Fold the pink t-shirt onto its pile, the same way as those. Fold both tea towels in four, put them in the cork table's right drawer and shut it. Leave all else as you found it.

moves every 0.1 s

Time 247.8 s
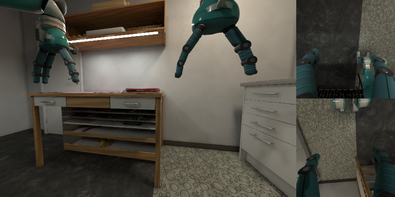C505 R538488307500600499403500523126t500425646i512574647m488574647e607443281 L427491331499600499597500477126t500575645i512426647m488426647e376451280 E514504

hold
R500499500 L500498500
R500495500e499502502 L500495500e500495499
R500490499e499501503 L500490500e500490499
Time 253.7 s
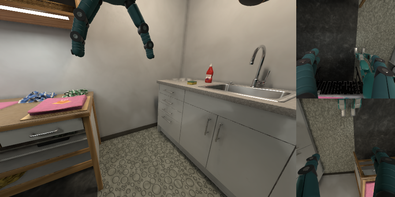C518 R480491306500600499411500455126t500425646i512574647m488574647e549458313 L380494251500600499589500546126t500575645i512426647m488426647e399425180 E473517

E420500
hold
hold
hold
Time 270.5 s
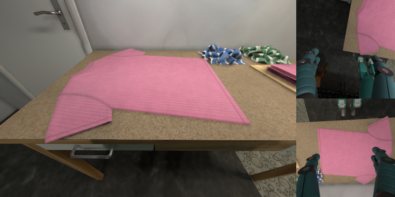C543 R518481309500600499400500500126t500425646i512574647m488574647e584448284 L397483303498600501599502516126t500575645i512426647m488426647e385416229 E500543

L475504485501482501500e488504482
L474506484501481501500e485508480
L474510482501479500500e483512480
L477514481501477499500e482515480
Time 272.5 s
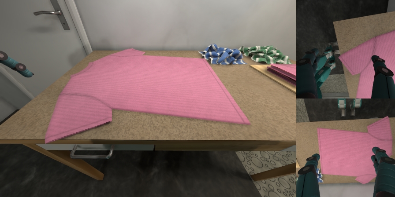C543 R518481309500600499400500500126t500425646i512574647m488574647e583448284 L421531288506600494519505598126t500575645i512426647m488426647e367466237 E500543

L536505500502497502500e512506526
L531504500502498502500e512503524
L527503500502499502500e512502522
L523500499502499502500e511500519
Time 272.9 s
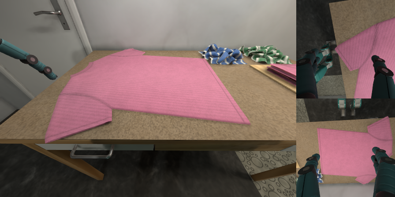C543 R518481309500600499400500500126t500425646i512574647m488574647e583448284 L435533288503600497516502599126t500575645i512426647m488426647e372468248 E500543

L518501498502499502500e510500515
L514500499502500502500e508499511
L509499500e506499508
L504501499e502500504
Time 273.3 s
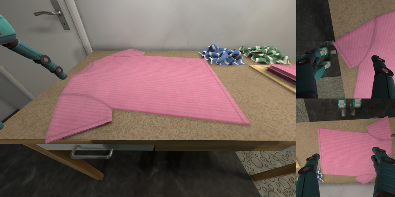C543 R518481309500600500400500500126t500425646i512574647m488574647e583448284 L442533288500600500515500599126t500575645i512426647m488426647e376468254 E500543

L501502499500499500500
hold
L500499500
hold
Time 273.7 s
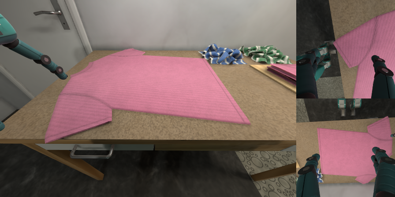C543 R518481309500600499400500500126t500425646i512574647m488574647e584448284 L442533287500600500514500599126t500575645i512426647m488426647e376468254 E500543

R502503500500498500500t500505500i500495500m500495500 Lt500495500i500505500m500505500
R509512498500492500500t500512500i500488500m500488500e514497494 L500502500t500488500i500512500m500512500
R517522495500486500500e524494490 L500504500t500488500i500512500m500512500
R521526494500484500500t500510499i500490499m500490499e526498489 L501505500t500490500i500511500m500511500
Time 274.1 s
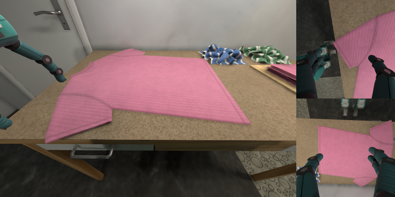C543 R521484309500600500400500492115t500433646i512565647m488565647e589447282 L442534287500600500514500599115t500567646i512434647m488434647e376468254 E500543

R521528495500483500500t500507500i500489500m500489500 L500506500t500493500i500511500m500511500
R521526495500483500500t500506500i500489500m500489500 L500505501t500495500i500511500m500511500
R520527494500483500500t500505500i500488500m500488500 L500506500t500495500i500511500m500511500
R520526494500483500500t500506500i500489500m500489500 L500505500t500494500i500511500m500511500
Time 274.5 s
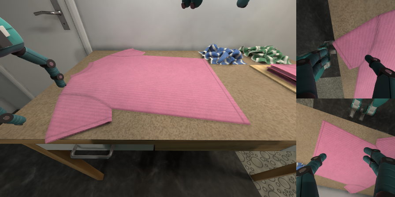C543 R531498306500600500407500463091t500443646i512551647m488551647e599452278 L442537287500600500514500599091t500557646i512449647m488449647e376470254 E500543

R521526495500483500500t500507500i500488500m500488500 L500505500t500492500i500511500m500511500
R521526495500484500500t500508500i500488500m500488500 L500505500t500492500i500511500m500511500
R520526494500484500500t500509500i500488500m500488500 L500505500t500491500i500512500m500512500
R520526495500483499500t500509500i500490500m500490500 L500505500500501500500t500491500i500511500m500511500
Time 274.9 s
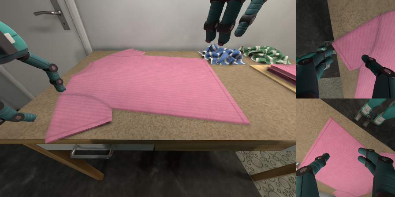C543 R540510303500600500419500441068t500452646i512537647m488537647e608459273 L442539288500600500514500599069t500548646i512462647m488462647e376471254 E500543

R521527495500483499500t500509500i500495500m500495500 L500505500t500491500i500505500m500505500
R521527494500483500500t500509500i500496500m500496500 L500505500t500491500i500504500m500504500
R520527494500483500500t500511500 L500505500t500489500
R520526495500483500500t500504499i500494499m500494499 L500505500t500496499i500506499m500506499
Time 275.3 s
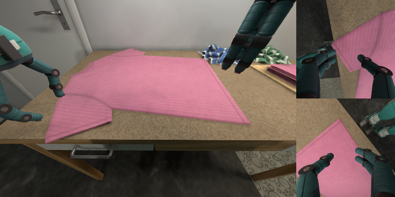C543 R549522301500600500437500422051t500463646i512531647m488531647e616464267 L442541288500600500515500599052t500537646i512468647m488468647e376472254 E500543

R521526495500483500500t500515497i500487497m500487497 L500505500t500485496i500514497m500514497
R521527495500484500500t500504499i500498499m500498499 L500505500t500495499i500503499m500503499
R520527494500484500500t500501501i500504501m500504501 L500505500t500499501i500496501m500496501
R520526494500483500500 L500505500
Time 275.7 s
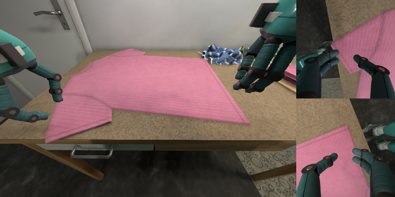C543 R558533298500600500459500409038t500471645i512526646m488526646e622468260 L442543287500600500515500599037t500529645i512474646m488474646e376474254 E500543

R521526495500483499500t500498501 L500505500i500495501m500495501
R521526495500483499500 L500506500t500501500
R519524495500485500500 L500505500
R511514497500491500500 L500503500
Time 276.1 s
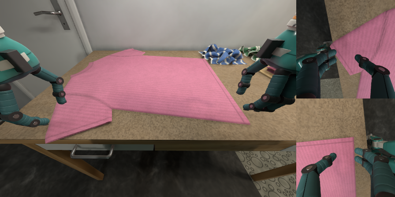C543 R566544296500600500481500402045t500468646i512530647m488530647e627471254 L442545287500600500515500599045t500532646i512470647m488470647e377475254 E500543

R503504499
hold
hold
R500508501 L499508500
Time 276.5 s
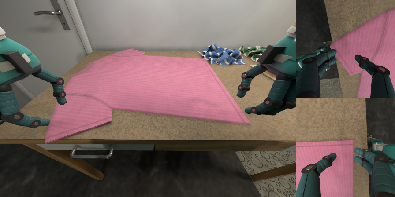C543 R568546296500600500486500401045t500468646i512530647m488530647e627471253 L442546288500600500515500599045t500532646i512469647m488469647e377475254 E500543

R501517501 L498516500
R501520501 L498520500
R500518502 L498518500
R500511501 L499511500
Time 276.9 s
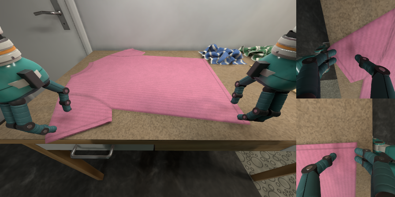C543 R568554296500600500485500401045t500468646i512530647m488530647e626475254 L441554287500600500515500599045t500532646i512469647m488469647e377479253 E500543

hold
hold
L500500500
R500501500 L500501500
R500503500 L500502500500499500500
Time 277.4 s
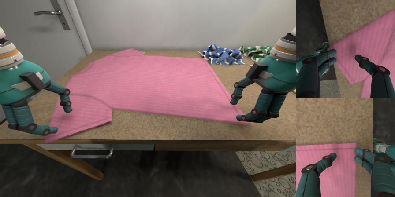C543 R569555297500600500485500401045t500468646i512530647m488530647e626476254 L441555288500600500515500599045t500532646i512469647m488469647e377480253 E500543

R500503500 L500503500
R500503500 L500503500
R500503500 L500503500
R500503500 L500503500
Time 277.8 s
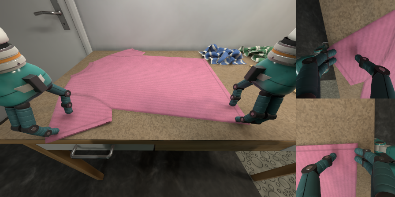C543 R568556296500600500485500401045t500468646i512530647m488530647e626477254 L441556287500600500514500599045t500532646i512469647m488469647e377480253 E500543

R500503500 L500503500
R500503500 L500503500
R500503500 L500503500
R500503500 L500503500
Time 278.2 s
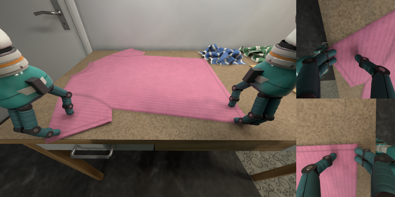C543 R568557297500600500485500401045t500468646i512530647m488530647e626477254 L441557287500600500514500599045t500532646i512469647m488469647e377481253 E500543

R500503500 L500503500
R500503500 L500502500
hold
L500501501
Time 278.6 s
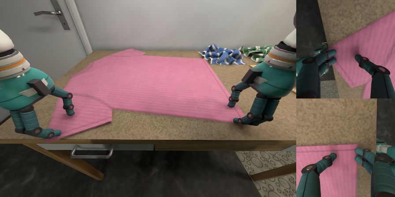C543 R568558297500600500485500401044t500469646i512530647m488530647e626478254 L441558288500600500514500599045t500532646i512469647m488469647e378482253 E500543

hold
L500500500
hold
L500501500
L500502500
Rt500499500 L500502500
R500503500 L500503501
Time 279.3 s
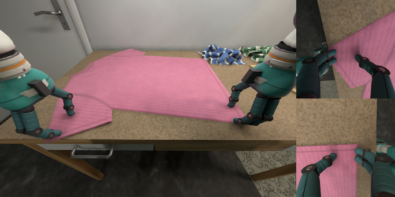C543 R568558297500600500485500401045t500469646i512530647m488530647e625478254 L441558288500600500514500599045t500532646i512469647m488470647e378482253 E500543

hold
Ri500501500
Rm500501500 L500502500
R500502500
Ri500501500 Lt500499500
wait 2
Rt500505500i500495500m500496500 Lt500495500i500505500m500505500
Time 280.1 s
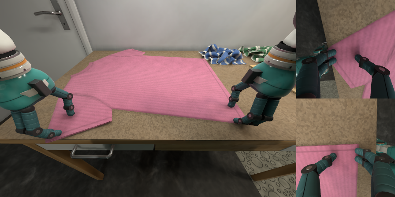C543 R568558297500600500485500401045t500469645i512531646m488531646e625478254 L441558288500600500514500599045t500532646i512469647m488469646e378482253 E500543

hold
R500503500m500495500 Lt500495500
Rt500505500i500495500m500495500 L500503501t500495500i500505500m500505500
Rt500505500i500495500 Lt500495500i500505500m500505500
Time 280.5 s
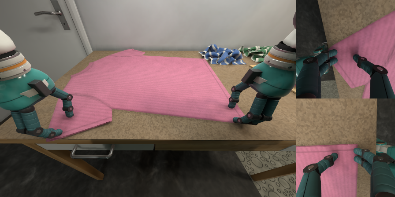C543 R568558297500600500485500401038t500473646i512527647m488528647e625478255 L441558287500600500514500599037t500527646i512472647m488472647e378482254 E500543

Rt500505500i500495500m500495500 Lt500494500
Rt500506500i500495500m500495500 Lt500494500i500506500m500505500
Ri500495500m500495500 L500502501t500494500i500501500m500505500
R500503499t500501500i500494500m500495500 Lt500493499m500505500
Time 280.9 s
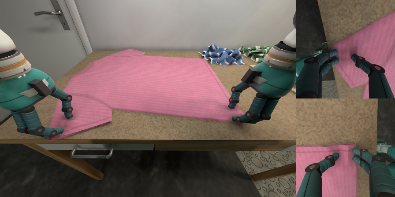C543 R568558297500600500485500401031t500475646i512524647m488524647e625478254 L441558288500600500514500599030t500522646i512472647m488477647e378482253 E500543

Ri500494500m500495500 Lt500493499m500505500
Ri500494500m500495500 Lt500493499m500505500
R501502499i500494500m500495500 Lt500494500m500505500
Ri500493499m500494499 L500503501t500494500m500506500
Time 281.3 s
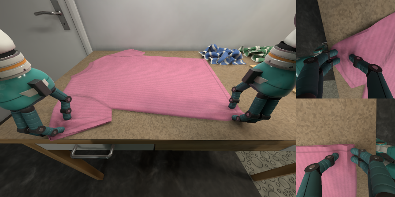C543 R568558297500600500485500401028t500474646i512520647m488519647e626478254 L441558288500600500514500599023t500517646i512473647m488479647e378482254 E500543

Ri500493499m500494499 Lt500494500
R500503500i500493499m500495500 Lt500493499m500502499
R500503500m500496500 L500503500t500493499
Ri500495500m500496500 Lt500493499
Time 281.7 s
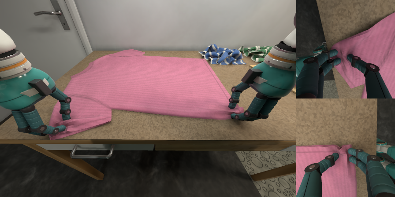C543 R568558297500600500485500401023t500475646i512513646m488515647e626478254 L441558288500600500514500599018t500512646i512472647m488481647e378482253 E500543

Ri500495500m500495500 Lt500493497i500506499m500505499
Ri500495500m500495500 Lt500481490i500516496m500516495
Ri500495500m500495500 Lt500472481i500526491m500525490
R501504500i500495500m500494500 Lt500473481i500526490m500524489
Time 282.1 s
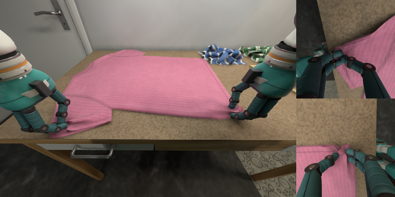C543 R568558297500600500485500401019t500474646i512508647m488513647e626478254 L441559288500600500514500599000t500494637i512488643m488494643e378482253 E500543

R501503500i500495500m500499500 Lt500480487i500518493m500521490
R501503500500501500500i500494499m500499499 L500502500t500486491m500513494
Ri500494499 L500503500t500486491i500516494
R501503500500500500500t500508498i500495498m500493498 L500503500t500485490i500517493m500510496
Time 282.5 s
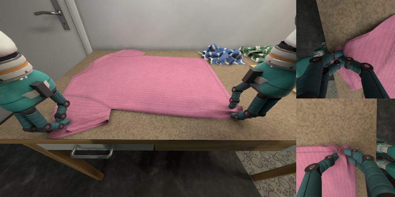C543 R568558297500600500485500401015t500475646i512502646m488512647e626478254 L441559288500600500514500599000t500492637i512488643m488501640e378483253 E500543

Rt500521492i500488493m500483493 L500503500m500511495
Rt500532485i500480488m500475488 Lt500484489i500518493
R500503500t500530484i500479487m500476488 Lm500512494
Lt500484488
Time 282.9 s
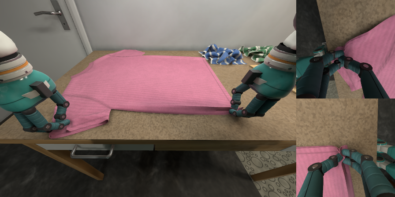C543 R568558297500600500485500401000t500486643i512498644m488499642e626478254 L441559288500600500514500599000t500491638i512488643m488501641e378483253 E500543

R500502500i500479488 Lt500483487i500518492m500513493
Rt500526486
R500503500
Ri500479487
Rm500484491 Li500518492
Rt500526485
hold
L500502501
hold
hold
R500502500
L500503501
hold
R500503500
L500502501
hold
hold
L500503501
hold
Lt500483487
hold
L500502501
Li500519492
Lm500514492
hold
Lt500482486
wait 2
R500500499 L500499500
R500498499 L500496500
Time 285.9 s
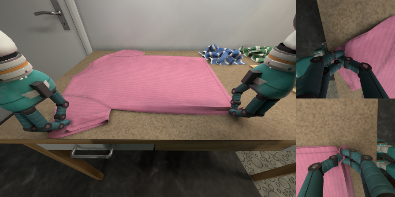C543 R568558297500600500485500401000t500486643i512498644m488498642e626478254 L441559287500600500514500599000t500491639i512489644m488501641e378482253 E500543

R500496499 L500493499500501500500
R500494499 L500491498
R500494499 L500492498i500519491
R500495499499500500500 L500493498m500515492
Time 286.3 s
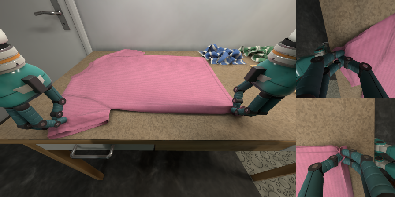C543 R568556296500600500485500401000t500486643i512498644m488498642e626477254 L441555287500600500515500599000t500491639i512489644m488501642e377480253 E500543

L500496499
hold
R500500499 Lt500481485
L500500500
L500500499
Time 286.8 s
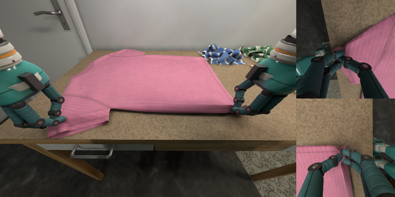C543 R568555296500600499485499401000t500486643i512498644m488498642e626476254 L441554287500600500515500599000t500491640i512490644m488502642e377480253 E500543

R501501496500499500500 L501500494499499500500
R502501491 L502501488498499500500
R502500489500499500500 L502501485497499500500
R502500489500499500500 L502501485497498500500
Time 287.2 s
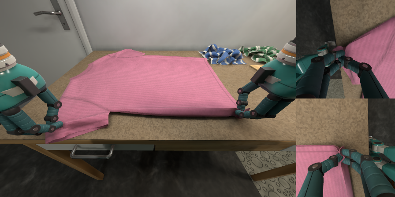C543 R569555292500600500487500401000t500486643i512498644m488498642e628476252 L442554282500600497513503599000t500491640i512490644m488502642e376480252 E500543

R502501490500498500500 L503501485497498500500
R502501490 L503501485497499500500
R502500490500499500500 L503501485497499500500
R502500490500498500500 L502500485497498500500
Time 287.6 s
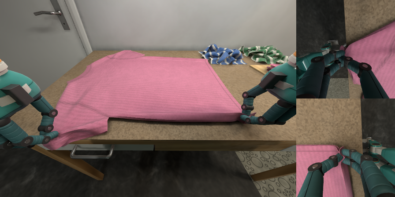C543 R570555288500600500489500401000t500486643i512498644m488498642e629475249 L443554275500600493511507599000t500491640i512490644m488502642e376481251 E500543

R502501490 L502500486497498501500
R502501490500499500500 L503500486497499501500
R502500490500499500500 L503501485497499500500
R502500490500498500500 L502501485
